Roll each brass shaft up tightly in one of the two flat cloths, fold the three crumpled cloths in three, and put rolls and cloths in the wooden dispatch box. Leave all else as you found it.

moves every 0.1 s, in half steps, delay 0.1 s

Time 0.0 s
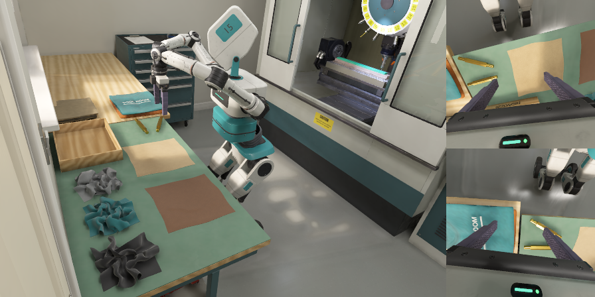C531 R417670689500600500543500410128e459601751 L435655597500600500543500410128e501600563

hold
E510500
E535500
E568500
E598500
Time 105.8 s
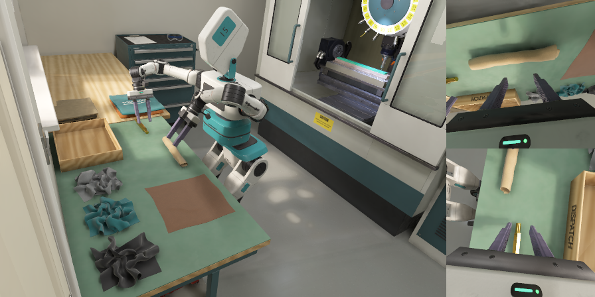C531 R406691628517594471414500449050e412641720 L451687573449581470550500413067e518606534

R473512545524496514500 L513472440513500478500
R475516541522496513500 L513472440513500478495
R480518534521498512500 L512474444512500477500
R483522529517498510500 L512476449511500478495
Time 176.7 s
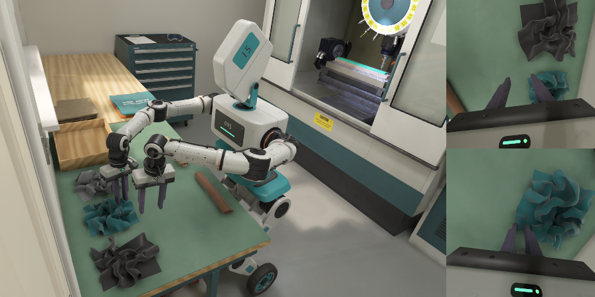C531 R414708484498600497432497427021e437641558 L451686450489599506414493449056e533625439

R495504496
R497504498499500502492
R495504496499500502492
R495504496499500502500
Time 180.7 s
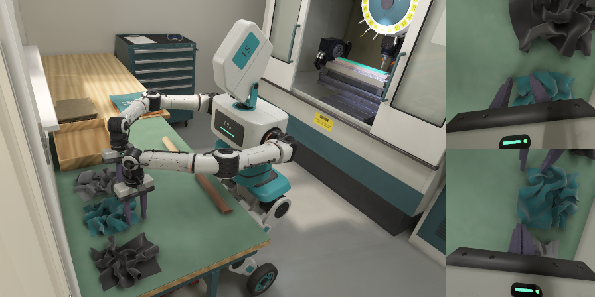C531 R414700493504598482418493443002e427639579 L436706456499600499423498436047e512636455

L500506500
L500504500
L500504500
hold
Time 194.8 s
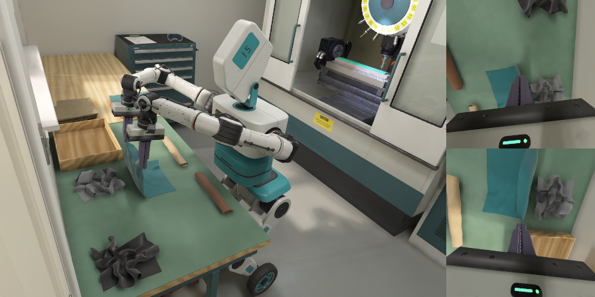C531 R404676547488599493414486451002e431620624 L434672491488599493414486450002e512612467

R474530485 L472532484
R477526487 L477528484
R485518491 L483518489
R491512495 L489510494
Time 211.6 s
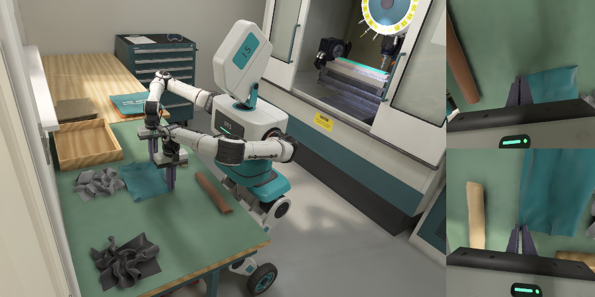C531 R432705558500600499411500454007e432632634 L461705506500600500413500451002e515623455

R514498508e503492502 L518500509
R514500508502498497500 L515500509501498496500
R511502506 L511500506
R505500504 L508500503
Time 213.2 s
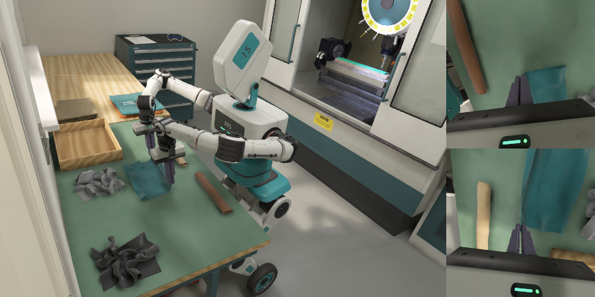C531 R429697557508600504414509450003e431628630 L460697505508600504414509450002e514622457

R466492481503500492500 L466494481505500494500
R466498481503500492500 L466500479503500492500
R466506481505500494500 L465504480503500492500
R466512481504500495500 L466510481502500494500
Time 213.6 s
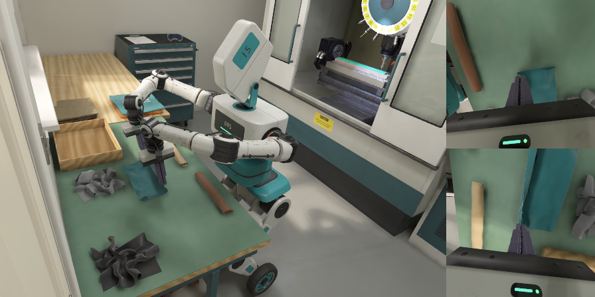C531 R422696553514599508415516451002e428627623 L452696500514599508415516451002e510625460

R468514483504500495500 L469514481502500494500
R471514485504500495500 L472516484504500495500
R477514487504500495500 L478516486504500495500
R482514491502500497500 L483516489501500496500
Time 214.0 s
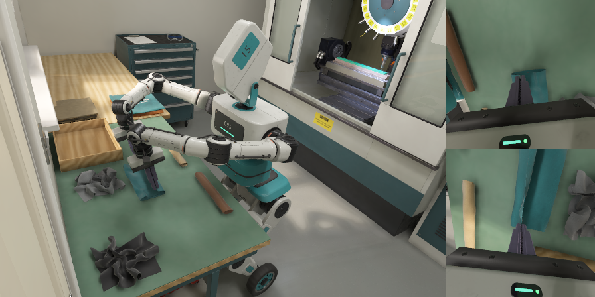C531 R415699550519598511415522451002e426629614 L445699497519598511416522451002e505630466

R485514493501500496500 L485516491501500496500
R488514493501500496500 L488516493
R491512495 L491516495501500498500
R494510498503500500500 L495512496
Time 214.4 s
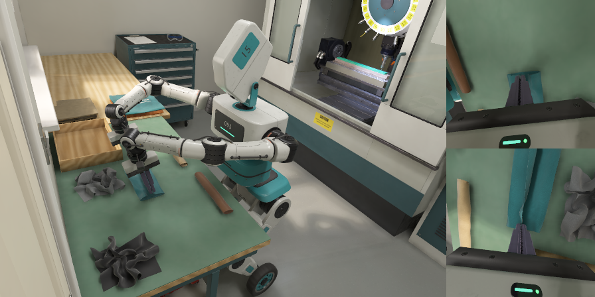C531 R412702548522597512416525451002e425631610 L442703495522597512416525451002e502635471

R496506499 L497506498
hold
hold
hold
R500500500498500499510 L500500500501500498510
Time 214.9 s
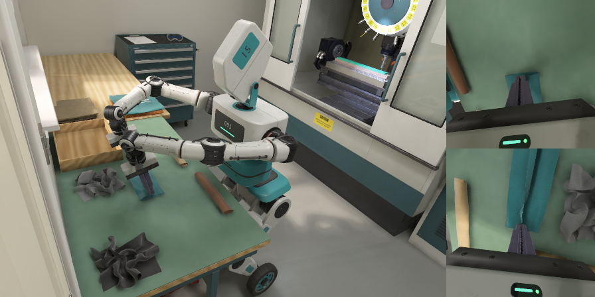C531 R411703548522597513416526452002e425631608 L442704494522597512416525452002e501636472

hold
hold
hold
hold
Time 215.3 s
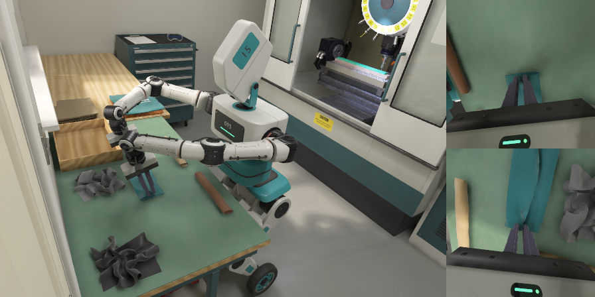C531 R411703548522597512416526451012e425631609 L442704494523597513416526452012e501636473

hold
R498500499500500503512 L498500499499500502512
R495498496499500504500 L495496496496500505500
R494496495496500505513e504486505 L494494495497500508513
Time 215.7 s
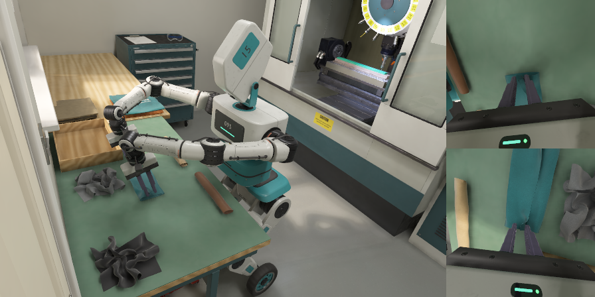C531 R411703548522597512416525452025e425631609 L442704494522597513416526452024e501636473

R492494494495500506500e502490507 L491494495497500508500
R491494495497500508512e503494510 L491494495495500506512
R492496497497500508500 L491494495495500506500
R491496495495500506500 L491494495497500508500
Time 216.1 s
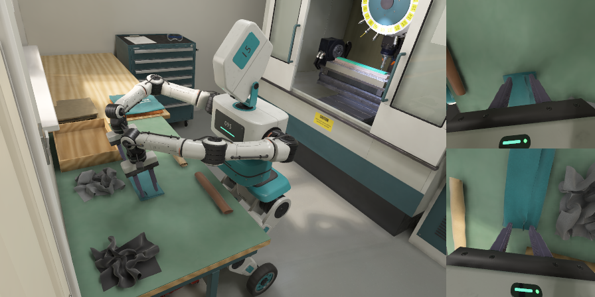C531 R409702547517598510415520451050e425629610 L440703493517598509415520451050e502634471

R491496495495500506500 L491494495497500508500e508484493
R494496495496500505500
L498498499499500502500
R500500500
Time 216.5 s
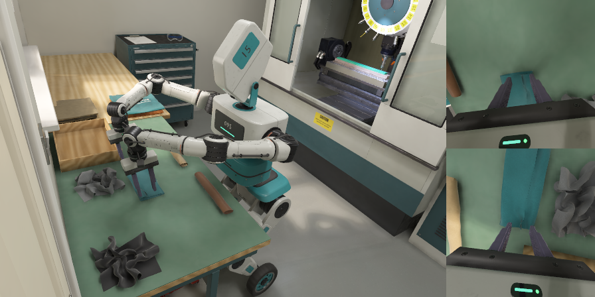C531 R408701546512599507414514450050e426629611 L438702492512599507414514451050e503631470

hold
hold
R500500500500500503497 L500500500500500500497
R500500500500500503489 L500500500499500502489
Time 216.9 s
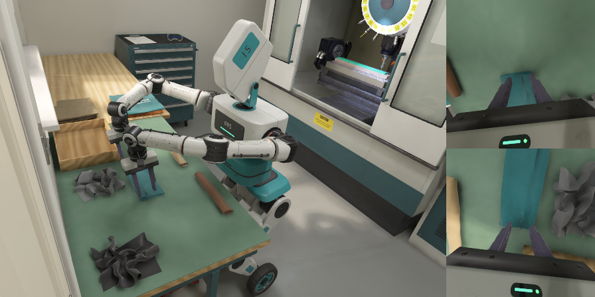C531 R408701546512599507414514450050e426629611 L438702492512599507414514450050e503631470

R500500500498500503500 L498500499496500505500
R503502500496500505477 L498502499497500508477
R503502500495500506500 L498502499497500508500
R501502498495500509494 L497504498495500509491
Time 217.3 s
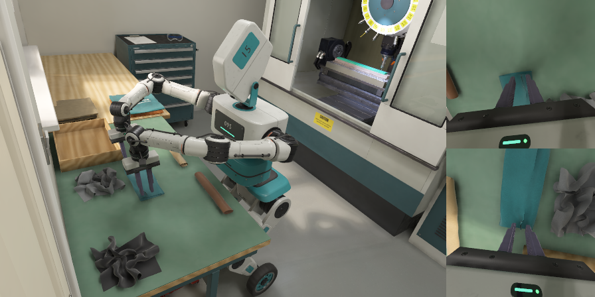C531 R408702546509600505414510450027e426629613 L438702492508600505414509450026e504630468

R501506498494500511500 L496508499495500509500
R503512500495500509500 L498512499494500508500
R502514501496500505500 L500514500495500506500
R500514500498500503500 L500512500
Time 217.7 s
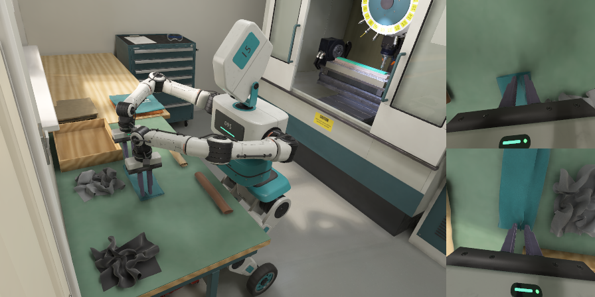C531 R408703545502600501414502450021e427629617 L437704492502600500413501450020e506629465

R500512500 L498512499
R500512500499500502500 L500510500499500502500
R499508502 L500508500
R499504502500500500497
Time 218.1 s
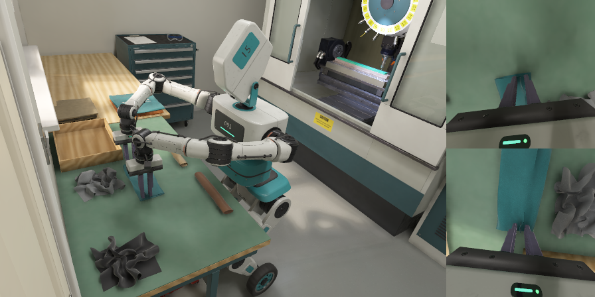C531 R408706545500600500414500450021e427630618 L437706492500600499413500450020e506630464

L500502500
hold
R500500500500500500491 L500500500500500500480
R500500500500500500491
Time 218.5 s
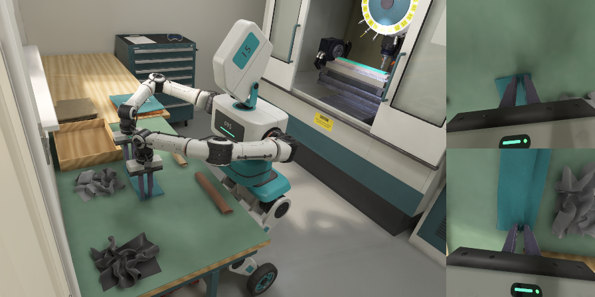C531 R408706546500600500414500450008e426630618 L437707492500600499413500450020e506630464

R500500500500500500495
hold
hold
hold
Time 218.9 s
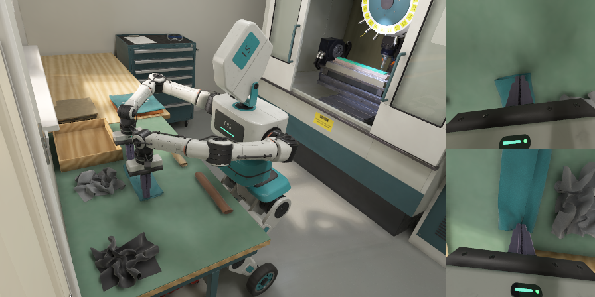C531 R408706546500600500414500450002e426630618 L437707492500600499413500450002e506630464

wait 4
R500498500 L500498500
R500496500 L500496500501500498500
R500492500501500498500 L500492500
R498490499502500497500 L500490500502500497500
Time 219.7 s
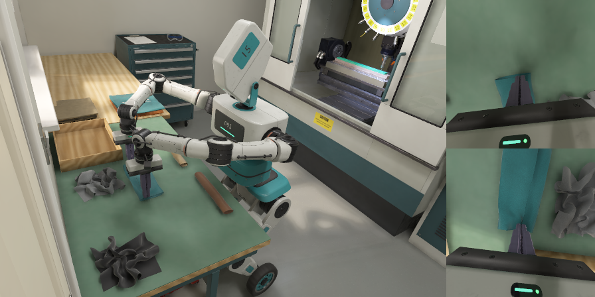C531 R408706546500600500414500450002e427630618 L437706492501600500413501450002e506630464

R496488499503500492500 L498488499502500497500
R494490498505500491500 L497490498504500495500
R491494495506500489500 L494494495505500494500
R489498494509500489500 L491498493502500494500
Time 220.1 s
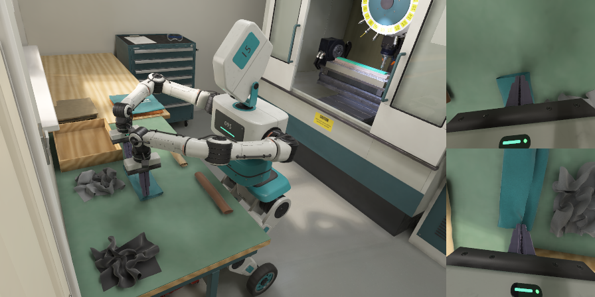C531 R407703545506600503414507450002e426629615 L437704491504600502413504450002e505630465

R486500495507500491500 L489500494501500496500
R488500496505500491500 L491502493501500496500
R491500495505500491500 L492502494502500497500
R492502494505500494500 L494500495502500497500
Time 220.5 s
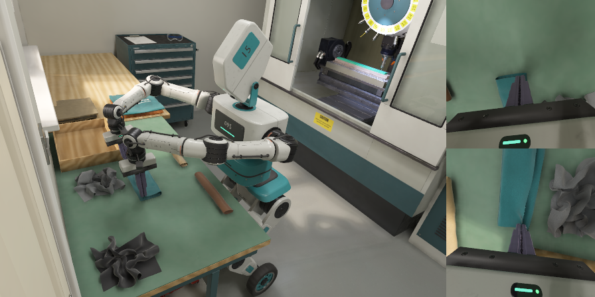C531 R405703544514599508415516451002e425630608 L435704490508600504414509450002e503633469

R494500495504500495500 L494500495
R494500498
R497500500501500498500 L498500499
hold
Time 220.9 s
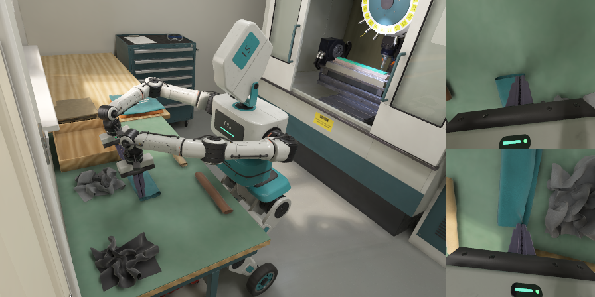C531 R403703543518598510415520451002e425631604 L434704489509600505414510450002e501634471

L500500500
L500500500501500498500
L500500500
hold
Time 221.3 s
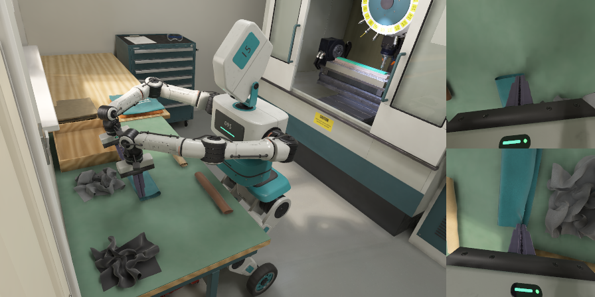C531 R403703543518598510415521451002e425631603 L433704489509599505414511450002e501634472

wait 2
L500500500
hold
R500502500 L500502500
R500504500499500502500 L500504500
R498506499498500503500 L498506499
R497504500498500503500 L498506499
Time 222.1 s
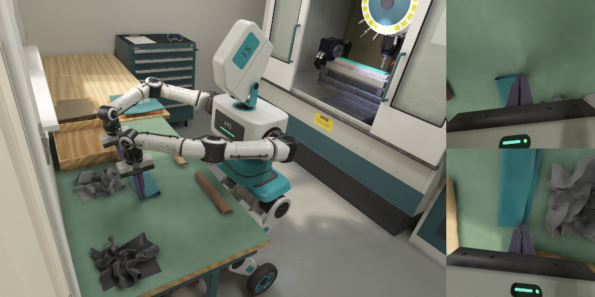C531 R403704543517598510415520451002e425631604 L433704489509599505414511450002e501634472

R499504502498500503500 L500504500
R500502500498500503511 L500502500499500502511
R500500500498500503500 L500500500498500503500
R497500498499500504518 L497498498498500503518
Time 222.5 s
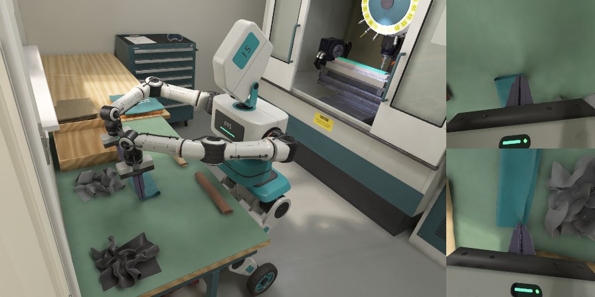C531 R403705543515599508415517451002e425631606 L433705489509599505414510450002e501635472

R492498494498500506500 L491498495498500506500
R489496491495500506510 L488498493497500508518
R488496493494500508500 L488496493495500509500e505486494
R486496495495500509500 L488496493495500509500
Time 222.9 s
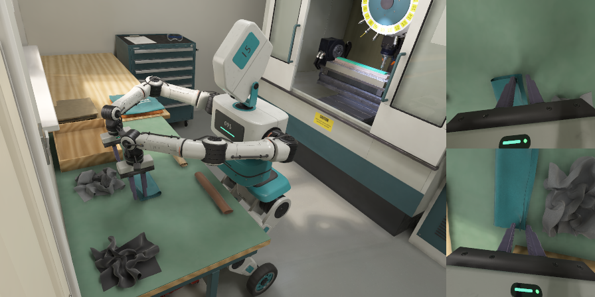C531 R401704542511599506414512450030e425631607 L432705488505600503413505450029e502634470

R486496492495500509500 L488494493495500506500
R492494494 L492494494496500505500
R498492499498500503500 L497492498499500504500
R503484500498500503505 L504484498500500503505
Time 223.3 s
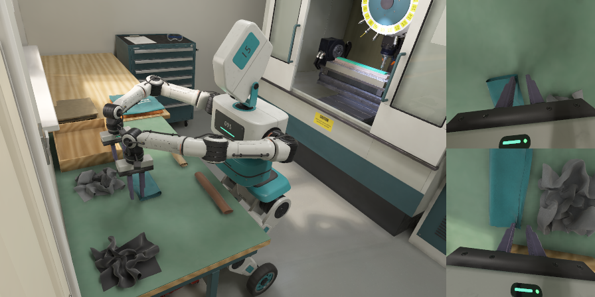C531 R399703541505600503414506450030e425630608 L429704486499600499413499450029e503631470

R508474499498500503500e504482508 L508472499502500504500
R513468500498500503509 L511466499501500506509
R513466500499500504500 L511466499501500506500
R509472502498500503500 L510470500500500503505
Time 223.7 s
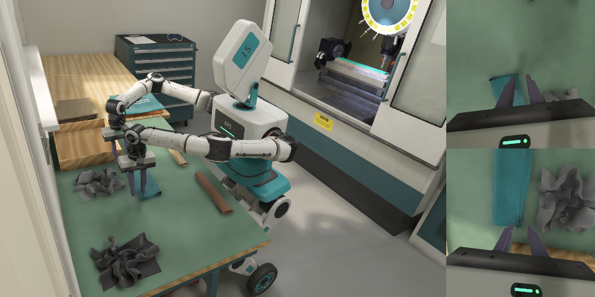C531 R401698541502600501414502450039e426627610 L431698486496600500413496450035e506627466

R506482502499500502500 L507480501502500501500
R503490500 L503490500
R501496498500500500500
hold
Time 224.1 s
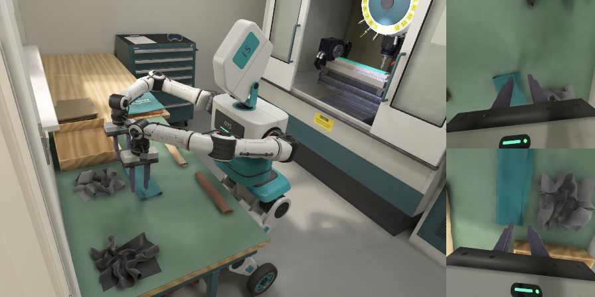C531 R402693541500600500413500450039e427625612 L432693486494600500413495450040e508625463

hold
hold
B495500500
B483500500
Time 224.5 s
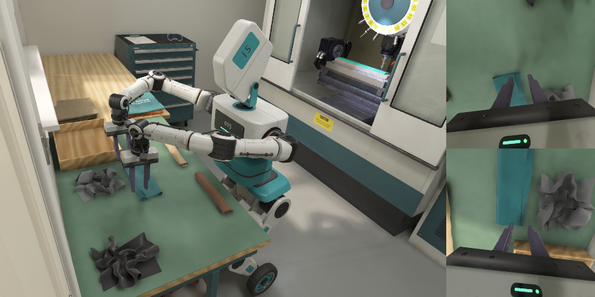C531 R402693541500600500413500450039e427625612 L432693486494600500413495450040e508625463

B468500500
B457500500
B451500500
B454500500
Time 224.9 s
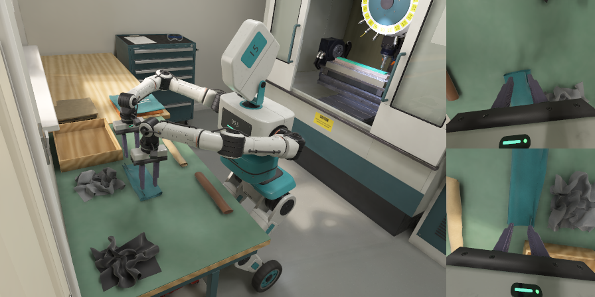C531 R412693548500600500413500450039e437625619 L442693493494600500413495450040e518625471

B463500500
B478500500
hold
B501500505
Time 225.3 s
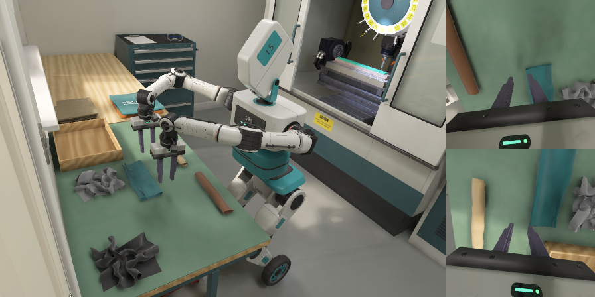C531 R426693558500600500413500450039e450625629 L456693503493600500413494450040e532625480

B502500513
B501500521
R501498498 B500500528
L501500498 B499500535
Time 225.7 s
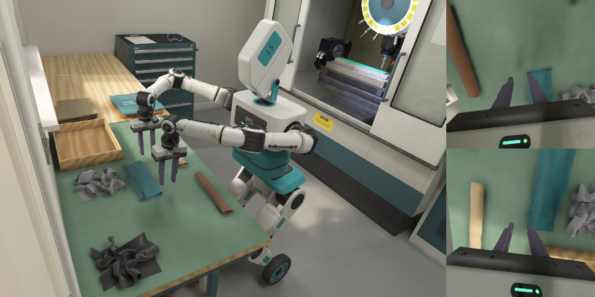C531 R426693552500600500415500447039e448625624 L458693499494600500415495447040e535625479

R501500498 B499500541
L501500499500498500500 B500500547
R501500499 B500500554
B500500559
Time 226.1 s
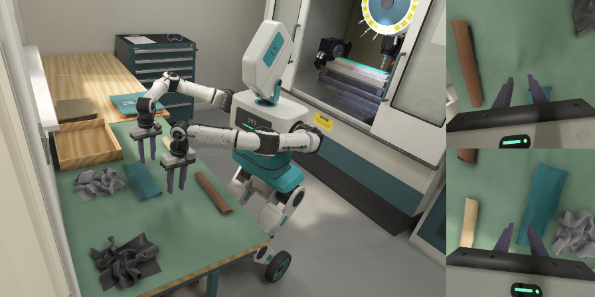C531 R431693534500600500423500437039e443625608 L469693485494600499423495436040e548625475

R502500499 B500500564
B500500568
B500500572
L502498499 B500500575
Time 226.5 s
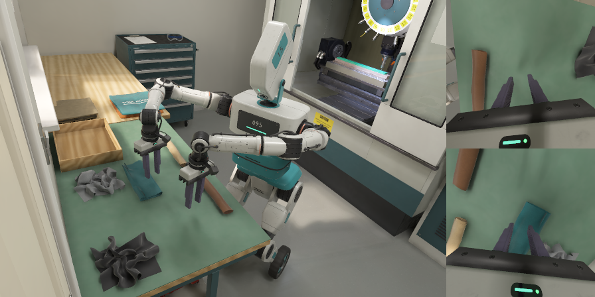C531 R442693507500600500437500423039e439625583 L489694467494600498437495422040e568625473

B500500578
B500500580
B500500581
B500500581
